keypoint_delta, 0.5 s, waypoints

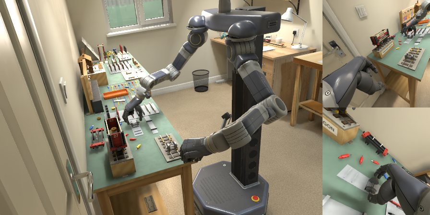R -235 678 1277, 1 100 0, -96 0 -29, 59, tips 15 10 125, 24 83 126, 6 83 125, -10 41 66, -21 39 59. L 43 577 751, -15 92 37, 94 25 -22, 18, tips 15 -24 124, 15 -69 125, 6 -43 74, -10 -40 66, -22 -39 60. Base. Camera 719, -5 43 90, 99 11 0

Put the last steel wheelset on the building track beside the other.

R500503500493499498507499503t500505500i500495500m500496500r500500500l500500500 L500500500495499501504502499t500500500i500500499m500500500r500500500l500500500 B500500500
